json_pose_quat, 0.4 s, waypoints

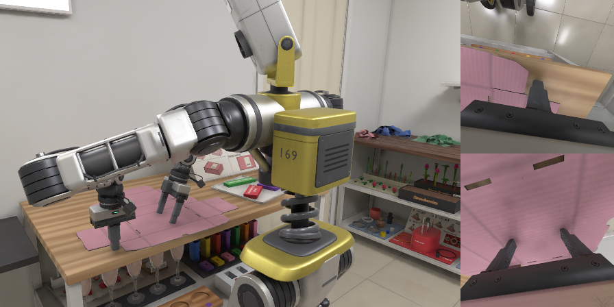R 453 64 18, 4 38 -93, -99 11 0, 90. L 369 284 17, 0 0 -100, 9 100 0, 0. Base. Camera -508 647 505, 72 -65 -24, -67 -74 1
{"right": {"position": [0.453, 0.064, 0.018], "rotation": [0.143, -0.656, 0.729, 0.128], "gripper": 0.090}, "left": {"position": [0.369, 0.284, 0.017], "rotation": [0.001, 0.046, 0.999, 0.000], "gripper": 0.000}, "base": [0.000, 0.000, 0.000]}

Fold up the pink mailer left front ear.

{"right": {"position": [0.453, 0.064, 0.011], "rotation": [0.141, -0.657, 0.729, 0.128]}, "left": {"position": [0.369, 0.280, 0.012], "rotation": [0.000, 0.046, 0.999, 0.000]}}
